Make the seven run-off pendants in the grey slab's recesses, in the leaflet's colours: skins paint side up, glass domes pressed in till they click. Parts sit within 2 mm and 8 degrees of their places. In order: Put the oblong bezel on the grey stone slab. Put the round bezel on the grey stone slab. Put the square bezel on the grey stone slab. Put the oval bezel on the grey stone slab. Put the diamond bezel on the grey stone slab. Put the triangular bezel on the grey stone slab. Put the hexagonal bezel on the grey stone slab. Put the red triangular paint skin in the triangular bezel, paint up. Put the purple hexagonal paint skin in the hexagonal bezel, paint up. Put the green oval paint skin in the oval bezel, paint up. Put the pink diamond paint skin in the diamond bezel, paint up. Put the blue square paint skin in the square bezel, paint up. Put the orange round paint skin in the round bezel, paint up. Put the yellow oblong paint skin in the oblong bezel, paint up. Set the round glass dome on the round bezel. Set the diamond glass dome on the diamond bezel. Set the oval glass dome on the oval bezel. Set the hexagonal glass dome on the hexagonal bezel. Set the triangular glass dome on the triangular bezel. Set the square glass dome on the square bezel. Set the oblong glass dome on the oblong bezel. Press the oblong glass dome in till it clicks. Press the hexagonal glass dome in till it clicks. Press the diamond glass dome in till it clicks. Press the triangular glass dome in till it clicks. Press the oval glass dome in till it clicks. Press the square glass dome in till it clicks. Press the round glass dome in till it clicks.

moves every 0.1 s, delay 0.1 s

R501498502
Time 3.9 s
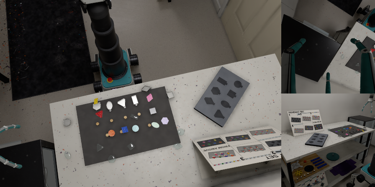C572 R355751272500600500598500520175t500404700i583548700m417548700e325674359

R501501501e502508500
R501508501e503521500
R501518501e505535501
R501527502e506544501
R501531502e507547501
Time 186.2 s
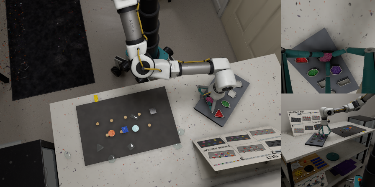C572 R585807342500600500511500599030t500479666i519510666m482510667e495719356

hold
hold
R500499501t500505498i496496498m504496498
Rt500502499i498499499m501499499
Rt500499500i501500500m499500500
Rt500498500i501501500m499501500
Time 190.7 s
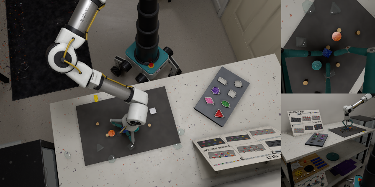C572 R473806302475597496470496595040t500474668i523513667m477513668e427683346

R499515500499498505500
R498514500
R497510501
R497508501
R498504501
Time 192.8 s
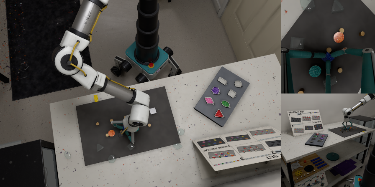C572 R472812302470595495468495595019t500485666i515508667m487507665e430689346

R500498502t500500499i500500499m501500500
Rt500499500i501501500m500500499
Rt500498500i502501500m499501500
R499497501t500497500i502502500m497501500
Rt500496500i503502500m496502500
Rt500493501i505503501m493504502
Rm494504502
Rt500496501m495503502
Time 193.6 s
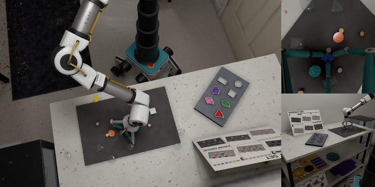C572 R472812302470595495468495595032t500477666i520512667m482511666e430689346

hold
Rt500499501m497501502
R502496502
R503492502m498501502
R504489502m498501502
R504486502m500501500
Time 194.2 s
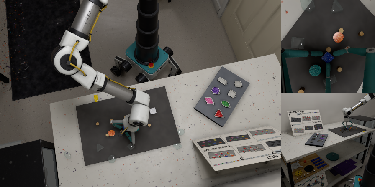C572 R472811302470595495468495595038t500475668i521512668m477513668e430688346

R504486502m501500499
R504486502
R504489502
hold
hold
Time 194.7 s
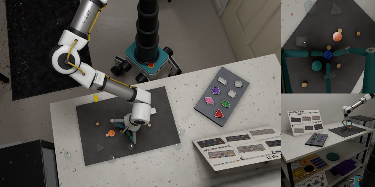C572 R474806302470595495468495595038t500475668i521512668m478513667e429686346

hold
hold
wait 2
R501497501498511502500t500499500i502501500m499500500
R502496501495523503500
R503496501493532504500
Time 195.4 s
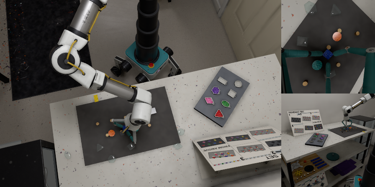C572 R474805302470595495471496595038t500474668i522513668m478513667e429686346

R502498501491536504500
R502498501490538504500
R502499502490538503500
R502499502489538503500
R501500502489538502500
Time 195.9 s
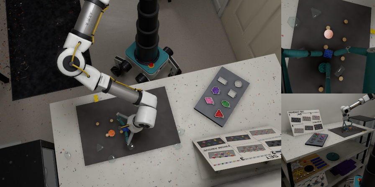C572 R475805302464593500519507598040t500474668i523513668m477513667e433691345

R501500502488538501500
R501499501487538500500
R501499501486538499500
R501500502485537498500e495497502
R500500503484537497500
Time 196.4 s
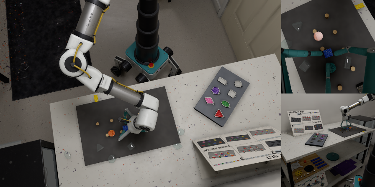C572 R475805303465593504566522572040t500474668i523513668m477513667e434693346

R500499503484536496500
R500499503483536495500
R500499503484534495500
R501499503488525496500
R500499502
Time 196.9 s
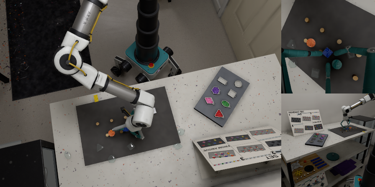C572 R476806303471596499593529524040t500474668i523513668m477513667e430691348

hold
hold
hold
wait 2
R498499500505501498500
R497499499511502497500
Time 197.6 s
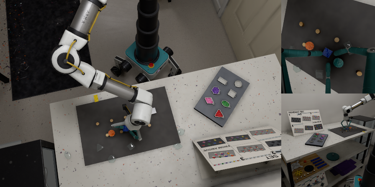C572 R476806303472596497595528511040t500474668i523513668m477513667e428690348

R496499498515502496500
R496500498517502495500
R495500499517502495500
R496500499516502495500
R497504500512502497500
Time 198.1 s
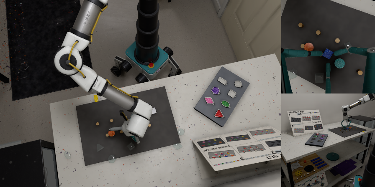C572 R475806303478596516597520513041t500474668i523513668m477513667e432691347

R499507501
R500509502
R500508502
R499506501
hold
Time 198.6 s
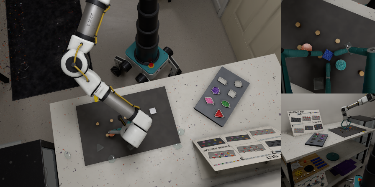C572 R474809303480594527598516513041t500474668i523513668m477513667e436695346

R499501502
R499499504
R497499506
R496498507
R495498508
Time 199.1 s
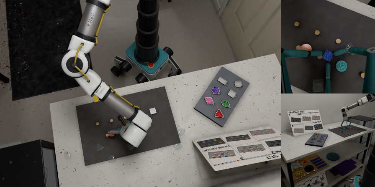C572 R474811304480594526598517513041t500474668i523513668m477513667e436696347

R495498508
R495499507
R497498506
R499497503
R500495501
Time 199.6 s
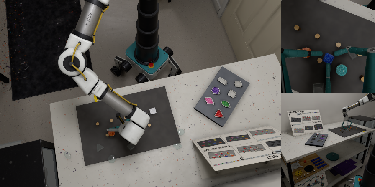C572 R472811306480594526598517513040t500474668i523513668m477513667e433694347

R501492500
R501489500499500499500
R501489501495500496500
R501491501490500493500
R500493502487500490500
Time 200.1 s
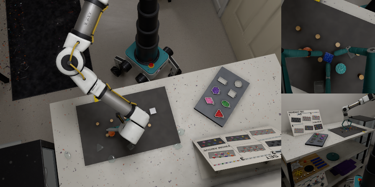C572 R472808306482595525598515513040t500474668i523513668m477513667e431692347

R501494502485500489500
R502495503484500488500
R503495503485500489500
R503496503489500491500
R502497503
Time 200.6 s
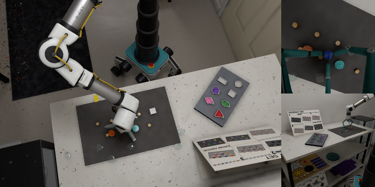C572 R474807305495600505599504511040t500474668i523513668m477513667e420679349

hold
hold
hold
hold
hold
R499498502500486500500t500497500i502501500m497502500
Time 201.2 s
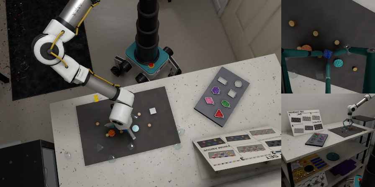C572 R474806305500600500599500511040t500474668i523513668m477513667e418675350

R499498502500473500500
R500498502500463500500i502501500
R500499501500459500500
R500499501500457500500
R500499501500457500500
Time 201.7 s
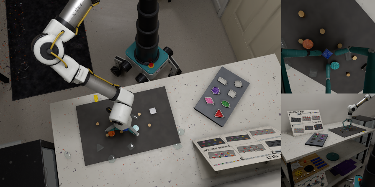C572 R474806305500600500590500544046t500471668i525514668m474515667e418675349

R500498502500457500500
R499498502500457500500
R499498502500457500500
R499499502500457500500
R500499501499457500500
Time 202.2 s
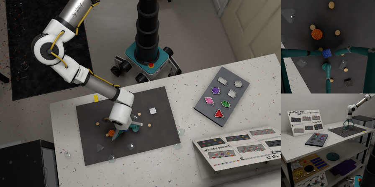C572 R474806305500600501548500588047t500471668i525515668m474515667e418674349

R500498501499457500500
R500498501500457500500
R500498502500460500500
R499499502500471500500
hold
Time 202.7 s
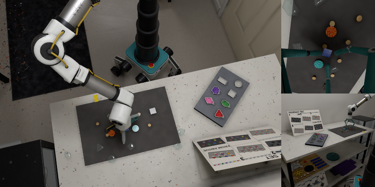C572 R474806305500600500490500600047t500471668i525515668m474515667e419674349

hold
R500498501
hold
hold
hold
R501506501
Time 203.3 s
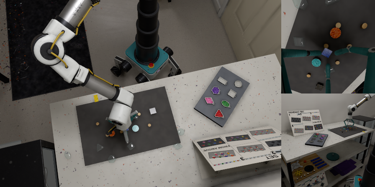C572 R474806305500600500476500597047t500471668i525515668m474515667e419674349

R501513501
R501517501
R501516501
R500512501
R500509502
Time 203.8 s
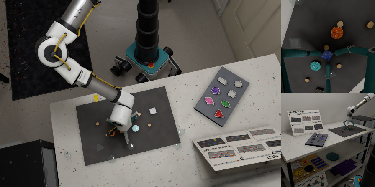C572 R474812304500600500476500597047t500471668i525515668m474515667e420678349

hold
hold
hold
Rt500502500i497499500m502499500
Rt500508500i493496500m507496500
Rt500511500i490494500m510494500
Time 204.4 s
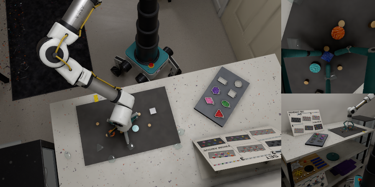C572 R474813304500600500476500597043t500472667i524514668m475514667e420680349

Rt500501500i498499499m502499499
Rt500502499i495497498m505498498
Rt500504498i492496496m507496496
Rt500506498m508495497
R500500502i492495496
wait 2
R500492502
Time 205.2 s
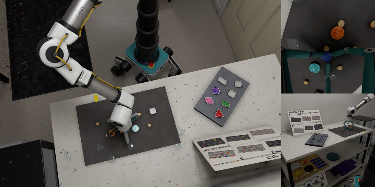C572 R474814304500600500476500597031t500479666i519511667m480511667e420680350

R502483502
R509473504500501500500
R519467508500503500500
R537473514500506500500
R552482518500509500500
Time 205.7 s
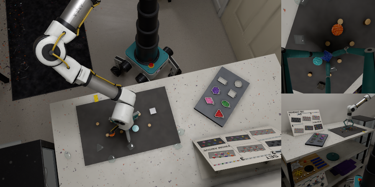C572 R478806306500600500478500598031t500479666i519511667m480511667e419676349

R563490522500511500500
R567493522500511500500
R568494522500512500500
R568495523500512500500
R568496524500512500500
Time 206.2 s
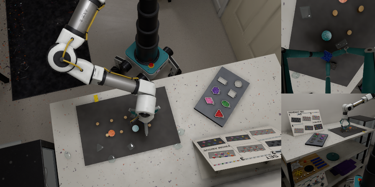C572 R503802314500600500493500600031t500479666i519511667m480511667e426687348

R568497524500511500500e541539498
R567498523499511500500e545537499
R568498523499512500500
R568498523500512500500
R568498523500512500500
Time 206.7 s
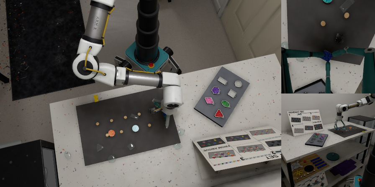C572 R530802323500600500510500600031t500479666i519511667m480511667e443704348

R568498523500512500500
R567498523499511500500
R567499524499511500500
R567499524499511500500
R568500524499512500500
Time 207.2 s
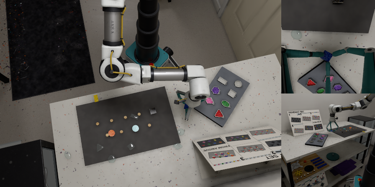C572 R558802332500600500526500597031t500479666i519511667m480511667e467716351

R568500523499512500500
R568500523499512499500
R568500523500512499500
R567501524500512499500t500506497i492496497m509496496
R567502523500511500500
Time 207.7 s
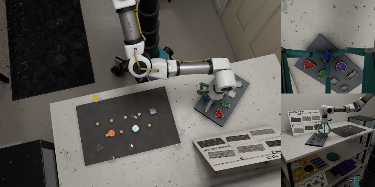C572 R586803341500600500542500591031t500479666i519511667m480511667e493721357

R565502523499511500500
R561502521499510500500
R553503519499509499500
R544503516499508499500
R532504512499506499500
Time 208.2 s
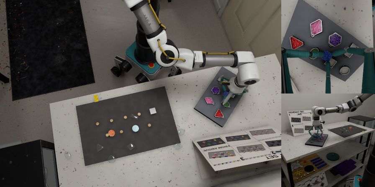C572 R611804349499600500555500584031t500479666i519511668m480511667e520719369

R522503509
R512503506
hold
hold
R500499501500501500500
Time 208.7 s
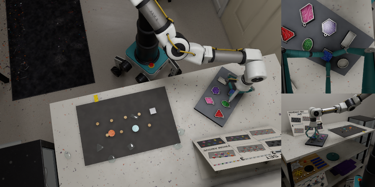C572 R618806352500600500558500581031t500479666i519511668m480511667e530716375

hold
hold
hold
R500500501
R500502500500501500500
R500503500
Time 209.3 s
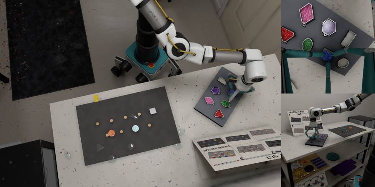C572 R618806352500600500559500581031t500479666i519511668m480511667e531715375

R500503500
R500503501
R500502502
hold
R499500502
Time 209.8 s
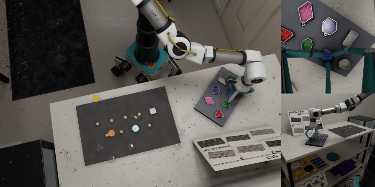C572 R618808351500600500560500580031t500479666i519511668m480511667e532715376

hold
hold
hold
R500499501t500504498i494497497m506497496
Rt500501499i498499499m502499499
Rt500499500i501500500m499500500
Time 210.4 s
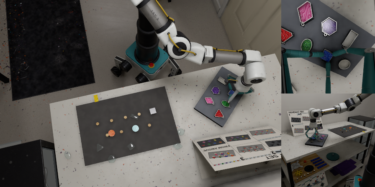C572 R618808352500600500560500580031t500479666i519511668m480511667e532715376

Rt500498500i501501500m499501500
Rt500498500i502501500m498501500
Rt500495501i505503500m496503500
hold
Rt500496501m498501500
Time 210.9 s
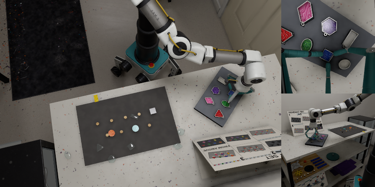C572 R618808351500600500560500580039t500475666i523513668m477513667e532715376

hold
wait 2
R492492499500499500500t500501500i498499499m502499500
R483487496500498500500t500504499i494497498m505497498
R467486490499495501500t500501500i498499500m501499500
R453489485499493502500t500500501m499501501
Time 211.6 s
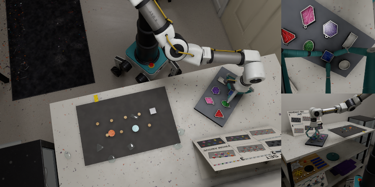C572 R615806351500600500559500581036t500475667i521512666m479512666e529716374

R440493482499491503500i502501501
R434494479500490503500
R430495479500490503500
R429495478500490503500
R429495478500490503500
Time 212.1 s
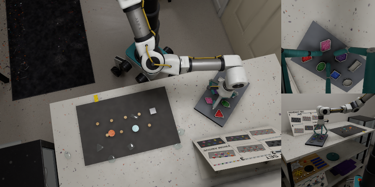C572 R591803342497600499548503588040t500474668i522513667m477513668e506721363

R430496478500489503500
R430496478500489503500
R430497478500489503500
R429497478500490504500
R429497478500490504500
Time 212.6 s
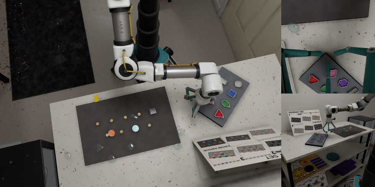C572 R562802332494600497534505594040t500474668i522513667m477513668e480720354

R430497479500490504500
R430497479500490503500
R430498478500489503500
R429498478500489503500
R429499478500489503500
